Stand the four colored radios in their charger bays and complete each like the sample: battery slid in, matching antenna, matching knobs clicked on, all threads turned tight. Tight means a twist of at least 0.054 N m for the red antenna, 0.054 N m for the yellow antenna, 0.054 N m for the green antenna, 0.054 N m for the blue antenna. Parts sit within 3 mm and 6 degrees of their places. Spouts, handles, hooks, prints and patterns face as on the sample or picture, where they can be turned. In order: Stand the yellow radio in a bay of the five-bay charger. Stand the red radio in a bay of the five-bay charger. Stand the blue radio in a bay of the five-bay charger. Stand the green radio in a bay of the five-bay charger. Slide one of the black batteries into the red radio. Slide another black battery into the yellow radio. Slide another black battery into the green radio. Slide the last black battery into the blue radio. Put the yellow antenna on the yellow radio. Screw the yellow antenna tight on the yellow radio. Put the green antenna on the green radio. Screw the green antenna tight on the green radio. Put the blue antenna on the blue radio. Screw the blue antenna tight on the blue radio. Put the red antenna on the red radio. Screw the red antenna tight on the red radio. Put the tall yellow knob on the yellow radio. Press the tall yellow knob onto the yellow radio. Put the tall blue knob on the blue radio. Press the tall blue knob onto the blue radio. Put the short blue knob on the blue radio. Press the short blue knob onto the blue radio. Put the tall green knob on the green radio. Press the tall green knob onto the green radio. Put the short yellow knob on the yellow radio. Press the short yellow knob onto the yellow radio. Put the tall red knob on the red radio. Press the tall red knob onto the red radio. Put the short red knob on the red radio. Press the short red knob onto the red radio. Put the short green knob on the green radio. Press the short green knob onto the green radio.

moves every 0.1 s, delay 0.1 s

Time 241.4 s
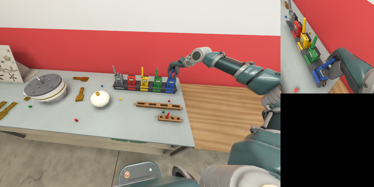C549 R555606380487599492448501585013t515527624i515568625m507543574r490540566l479540559e610552291 E491550

R497499499499453500500
R497500499499449500500
R497498499500452500500
R497499497500460500500
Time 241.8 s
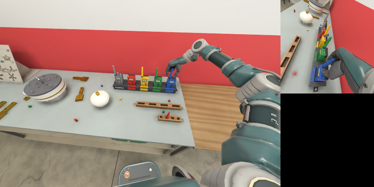C549 R554605381495599485406501534013t515527624i515568625m507543574r490540566l478539559e599557303 E491550

R498498497500476500500
R499499498500490499500
hold
R500499498
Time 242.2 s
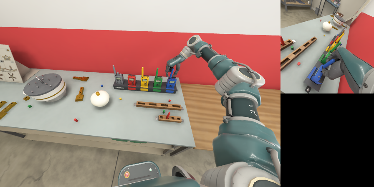C549 R554605380501599484400500496013t515527624i515568625m507543574r490540566l478539559e588558312 E491550

Rt500501500
Rt500505500i500496500
R499499499501501500500
Rt500504500i500496500
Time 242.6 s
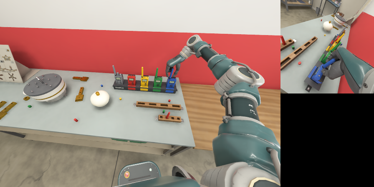C549 R554605380501599484400501496011t515528624i515567625m507543574r490540566l478539559e588557312 E491550

Rt500504500i501496500
Rt500504500i501496500
R499500498500501500500t500504500i501496500
R499500498500507500500t500504500i500496500e506497497
